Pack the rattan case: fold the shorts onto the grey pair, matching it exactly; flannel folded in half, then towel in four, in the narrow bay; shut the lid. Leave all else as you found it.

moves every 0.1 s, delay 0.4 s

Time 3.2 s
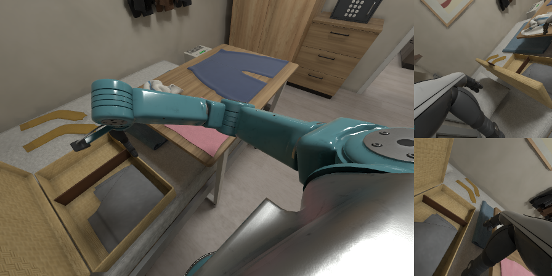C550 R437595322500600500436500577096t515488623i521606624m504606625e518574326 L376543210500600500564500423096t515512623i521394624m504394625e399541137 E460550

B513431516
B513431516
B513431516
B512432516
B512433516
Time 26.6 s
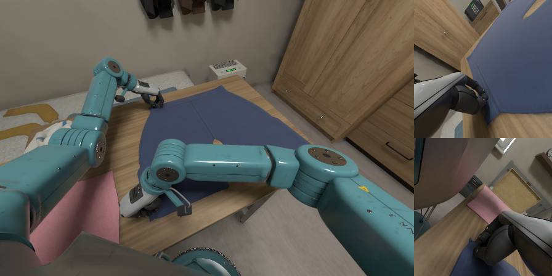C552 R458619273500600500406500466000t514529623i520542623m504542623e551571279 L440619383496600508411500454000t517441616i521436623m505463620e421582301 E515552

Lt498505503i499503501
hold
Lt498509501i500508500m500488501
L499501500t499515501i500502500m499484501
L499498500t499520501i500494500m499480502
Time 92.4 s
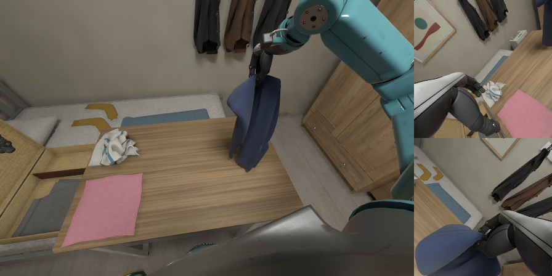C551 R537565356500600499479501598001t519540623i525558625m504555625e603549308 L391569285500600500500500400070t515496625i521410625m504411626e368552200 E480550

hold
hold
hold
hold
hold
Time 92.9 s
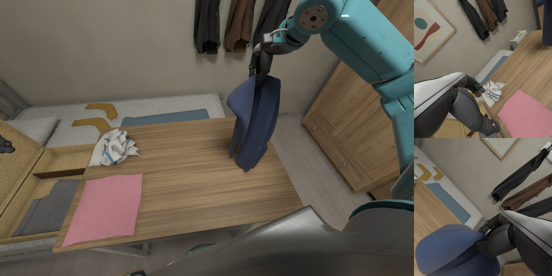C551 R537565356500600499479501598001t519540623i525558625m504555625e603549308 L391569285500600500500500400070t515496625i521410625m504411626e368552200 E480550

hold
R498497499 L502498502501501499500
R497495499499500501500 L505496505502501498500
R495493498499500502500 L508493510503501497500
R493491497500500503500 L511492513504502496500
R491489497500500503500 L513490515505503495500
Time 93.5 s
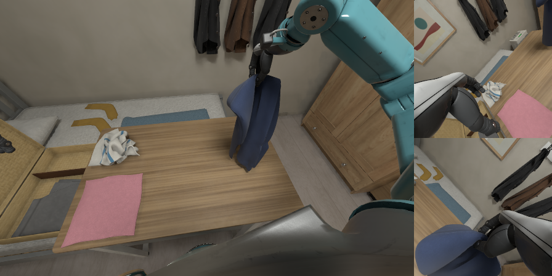C551 R537565356500600499479501598001t519540623i525558625m504555625e603549308 L391569285500600500500500400070t515496625i521410625m504411626e368552200 E480550

R489489496500500504500 L515489516505503495500
R488491496500500504500 L517488517505503494500
R487493496500501504500 L518489518506503494500
R486495495499501504500 L518490517506501493500
R485497495499500505500 L518491517505499493500
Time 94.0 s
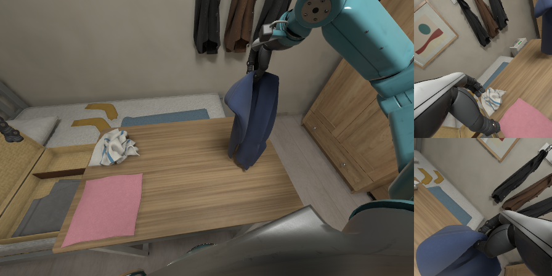C551 R534561355497600499479500598001t519540623i525558625m504555625e601549309 L396565290506600505497506400070t515496625i521410625m504411626e368556207 E480550

R485498495499500505500 L519490517504499492500
R484499495499501505500 L520491517504499492500
R483498496499501504500 L520491516504498492500
R482498496499500504500 L519492515504498493500
R482498495500500505500 L520492515504498493500
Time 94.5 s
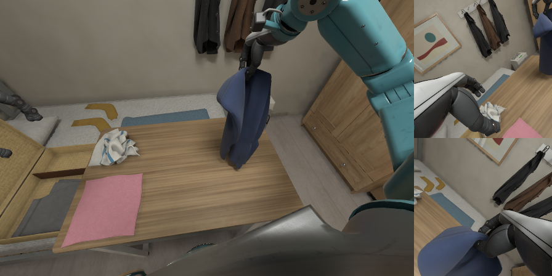C551 R527558353489599498480500598001t519540623i525558625m504555625e597549312 L406560300517597514495515401070t515496625i521410625m504411626e370561218 E480550

R482499495500501505500 L520492516505498492500
R481499495499501505500 L521493515505498492500
R479499495499500505500 L521494515504498493500
R479499495499500504500 L522493515504498493500
R479499495499501504500 L522494514504499492500
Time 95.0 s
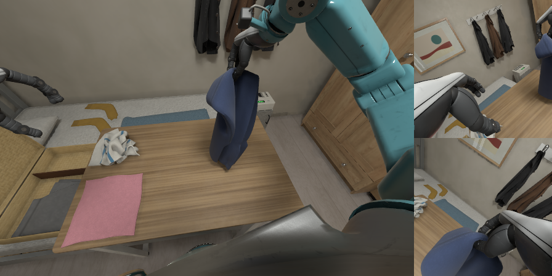C551 R518558350481598497481499598001t518540623i525558625m504555625e592550315 L417555309530593521501522402070t515496625i521410625m504411626e373564229 E480550

R478499496499501505500 L522494513504499492500
R478499496500501505500 L522495513504498493500
R480500496500500504500 L520496512504498494500
R482499496500500504500e489499504 L518497510503499494500
R486499497 L514497508502499495500
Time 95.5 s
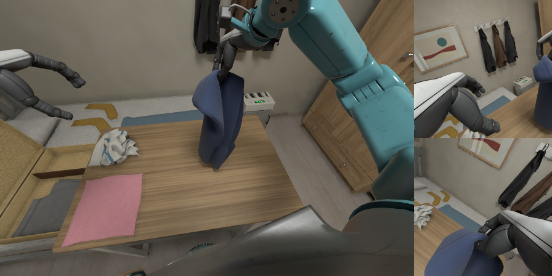C551 R507558348474596496482499598001t518540623i525558625m504555625e585552318 L428551317541586529507529404070t515496625i521410625m504411626e377567238 E480550

R490499497499500502500 L510498505502499497500
L505499503
R498499499500500501500
R500499500
hold
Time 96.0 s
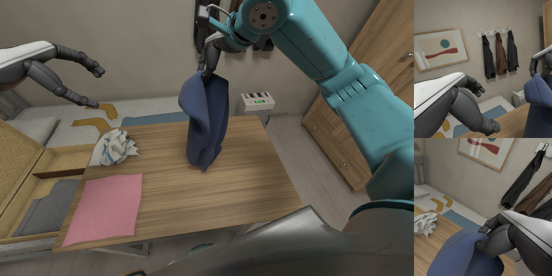C551 R497557346467594496483498599001t518540623i525558625m504555625e579552321 L438549323550580535513533406070t515496625i521410625m504411626e382571245 E480550

hold
hold
E505495
E521483
E537470
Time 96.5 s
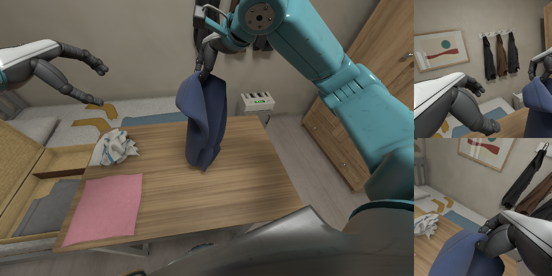C551 R495558346466594496483498599001t518540623i525558625m504555625e578553321 L440549324550579536514534407070t515496625i521410625m504411626e383571246 E480550

E542467
E530476
hold
hold
hold
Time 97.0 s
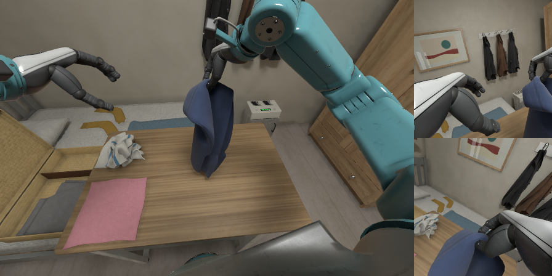C547 R504559345466594498490498599001t518540623i525558625m504555625e584554315 L446550327552579532507534406070t515496625i521410625m504411626e384572253 E484547

hold
hold
hold
hold
hold
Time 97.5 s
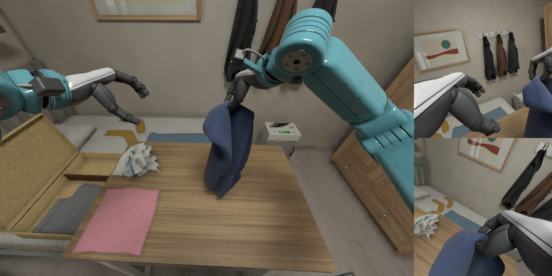C542 R516561343466594502500498600001t518540623i525558625m504555625e593556305 L457552331555579527498534406070t515496625i521410625m504411626e388574264 E490542

hold
hold
hold
hold
hold
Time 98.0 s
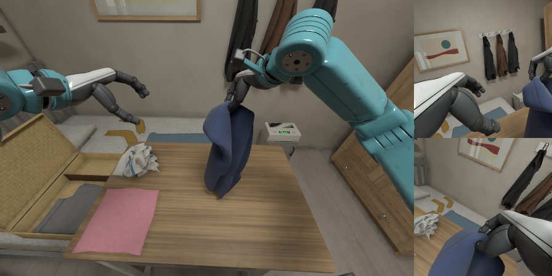C542 R516561343466594502500498600001t518540623i525558625m504555625e593556305 L457552331555579527498534406070t515496625i521410625m504411626e388574264 E490542

hold
hold
hold
hold
hold
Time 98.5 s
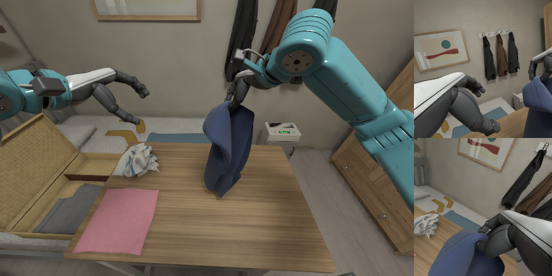C542 R516561343466594502500498600001t518540623i525558625m504555625e593556305 L457552331556579527498534406070t515496625i521410625m504411626e388574264 E490542

hold
hold
hold
hold
hold
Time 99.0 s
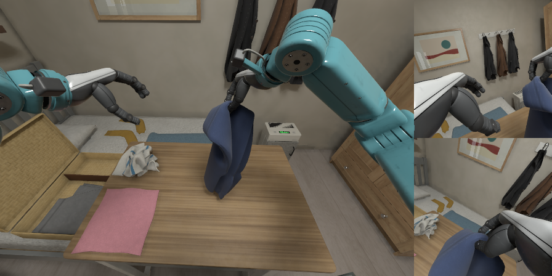C542 R516561343466594502500498600001t518540623i525558625m504555625e593556305 L457552331556579527497534406070t515496625i521410625m504411626e388574264 E490542

hold
hold
hold
hold
hold
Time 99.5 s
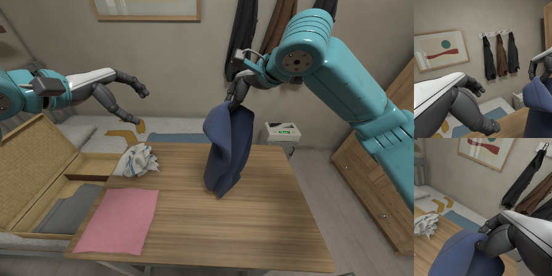C542 R516561343466594502500498600001t518540623i525558625m504555625e593556305 L457552331556579527498534406070t515496625i521410625m504411626e388574264 E490542

R504499498500499499500
R508499497
R514499495500498498500
R518499493500497498500
R522499491501496497500
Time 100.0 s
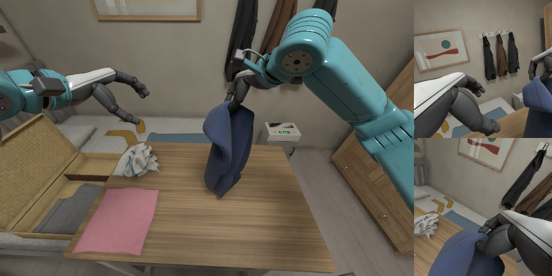C542 R516561343466594502500498600001t518540623i525558625m504555625e593556305 L457552331556579527498534406070t515496625i521410625m504411626e388574264 E490542

R525499489501496496500
R526499488501495496500
R526499488501495497500
R526499488500495497500
R525499488500496496500
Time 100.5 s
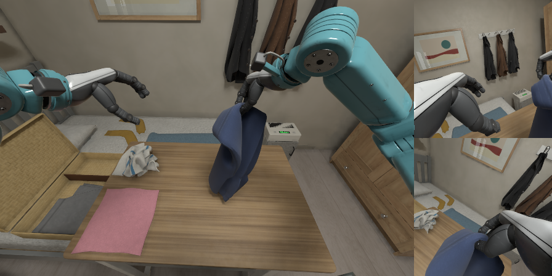C542 R525561340470595501495497600001t518540623i525558625m504555625e599556301 L457552331556579527497534406070t515496625i521410625m504411626e388574264 E490542

R525499487501496496500
R525499487501495496500
R526499486500495496500
R525499487500495496500
R524499486501496496500
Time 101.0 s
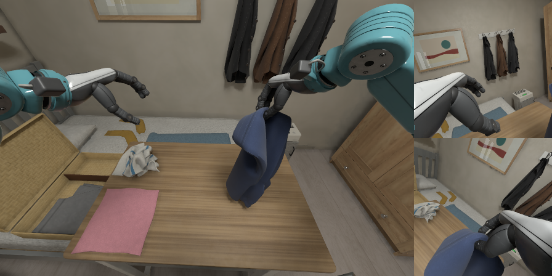C542 R538561333477597501487496599001t519540623i525558625m504555625e611554292 L457552331556579527497534406070t515496625i521410625m504411626e388574264 E490542

R524499486501496496500
R524500486500495496500
R525500486500495497500
R525500485500496497500
R524500484500496497500
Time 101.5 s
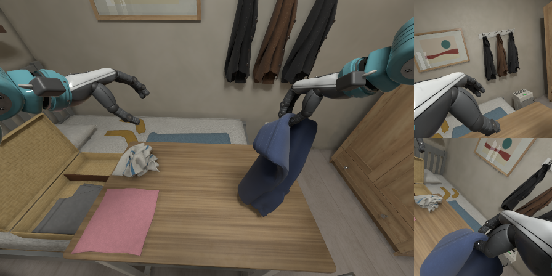C542 R552561326484599501479495598001t519540623i525558625m504555625e622551278 L457552331556579527497534406070t515496625i521410625m504411626e388574264 E490542

R523500483500497497500
R523501483500497498500
R522501483499497498500e502478454
R522501483499497498500e499486460
R522502483500497498500
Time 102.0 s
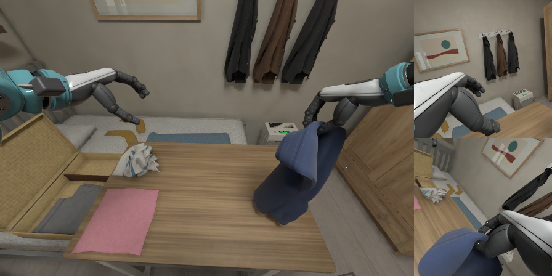C542 R564561319490599501471496596001t519540623i525558625m504555625e631540256 L457552331556579527497534406070t515496625i521410625m504411626e388574264 E490542

R522503483500496497500
R521504482500496496500
R520506484500496496500
R513512490500495496500
R505517497499495497500
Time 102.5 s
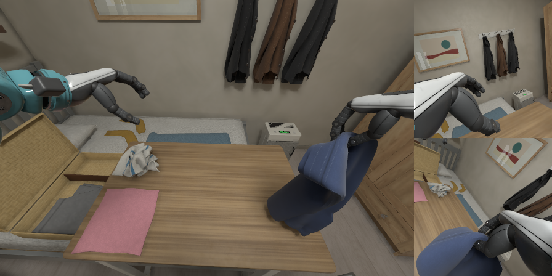C542 R576562310493600500466498594001t519540623i525558625m504555625e632529233 L457552331556579527497534406070t515496625i521410625m504411626e388574264 E490542

R496520506499496498500
R490521512
R486520515
R485518515500499500500
R484516516500498500500
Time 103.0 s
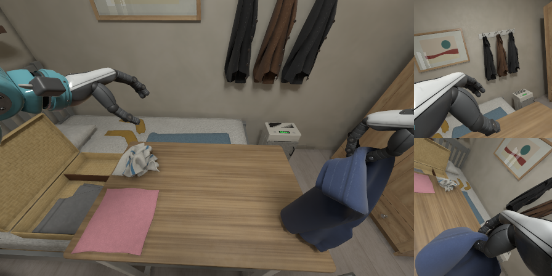C542 R583568305499600500458500591001t519540623i525558625m504555625e630528221 L457552331556579527497534406070t515496625i521410625m504411626e388574264 E490542

R484515517
R483514518501498500500
R483513519501498500500
R483513519500498500500
R482512519500498500500
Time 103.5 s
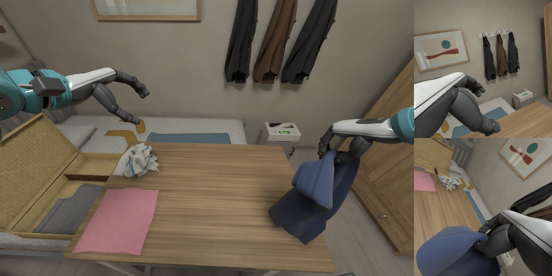C542 R576578313500600499455501590001t519540623i525558625m504555625e632530233 L457552331555579527498534406070t515496625i521410625m504411626e388574264 E490542

R481512518
R482512518500498500500
R483512518
R483512518501498500500
R482513518501498500500
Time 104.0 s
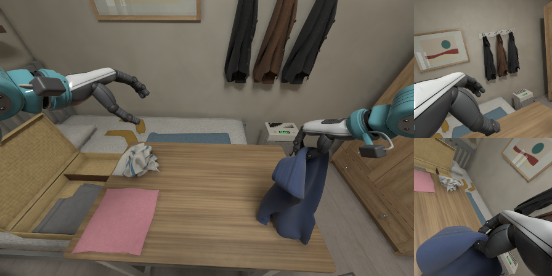C542 R567585322500600499453500588001t519540623i525558625m504555625e632539251 L457552331555579527498534406070t515496625i521410625m504411626e388574264 E490542

R482514518500498500500
R482514517500498499500
R483514517500498500500
R483513517501498500500
R483514518501498500500
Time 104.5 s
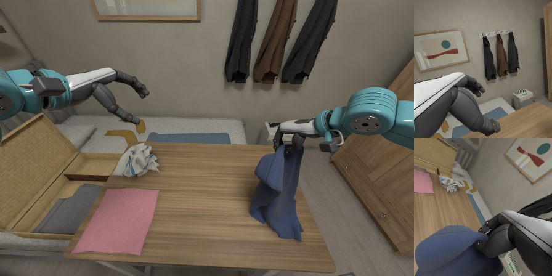C542 R558592332500600500450500587001t519540623i525558625m504555625e628550266 L457552331555579527498534406070t515496625i521410625m504411626e388574264 E490542

R482514517500498500500e486511519
R482514517500498500500e485511518
R483513517501498500500
R483514516500498500500
R484512516500498500500
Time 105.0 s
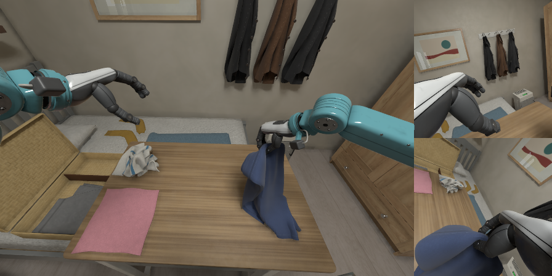C542 R549600341500600499447501585001t519540623i525558625m504555625e621559278 L457552331555579527498534406070t515496625i521410625m504411626e388574264 E490542

R486511514
R490508510501499500500
R494505506
R497502503 L500500499
hold
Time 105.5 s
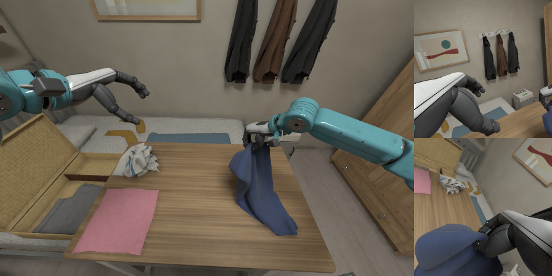C542 R540607350500600499444501583001t519540623i525558625m504555625e613566287 L457552331555579527498534406070t515496625i521410625m504411626e388574264 E490542

hold
hold
hold
hold
hold
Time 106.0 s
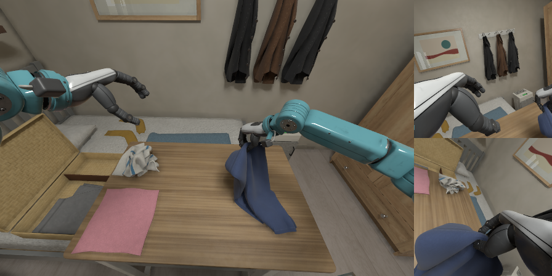C542 R537610352500600500443500582001t519540623i525558625m504555625e609568289 L457552331555579527498534406070t515496625i521410625m504411626e388574264 E490542

hold
R500499500500499500500
hold
hold
hold
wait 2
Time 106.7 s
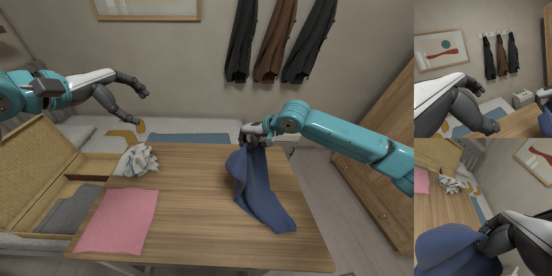C542 R537610352500600500443500582001t519540623i525558625m504555625e609568289 L457552331555579527498534406070t515496625i521410625m504411626e388574264 E490542

hold
hold
hold
hold
hold
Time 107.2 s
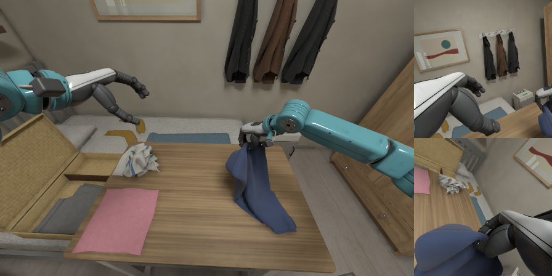C542 R538609352500600500443500582001t519540623i525558625m504555625e609568289 L457552331555579527498534406070t515496625i521410625m504411626e388574264 E490542

hold
L500501500
Re501501501 L500504500e501505501
Re501503502 L500507500e501508502
R500499500e501505502 L500509501e500510502
Re501506503 L500509501e499510502
Re501508503 L500512500e499513502
Re501510504 L500514500e499515502
R500498500e501510504 L500516500e499517503
Re501511505 L500518500e499519503
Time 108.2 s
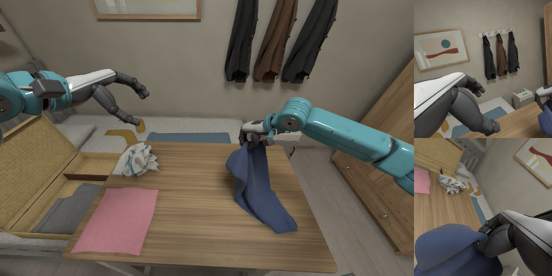C542 R538607352500600500443500582001t519540623i525558625m504555625e610567289 L457552331555579527498534406070t515496625i521410625m504411626e388575264 E490542

Re500512506 L499519500e499520503
Re500513506 L499520500e499521504
Re500514507 L500521500e498522504
Re500514507 L500523500e498523504
Re500514508 L500523500e498523504
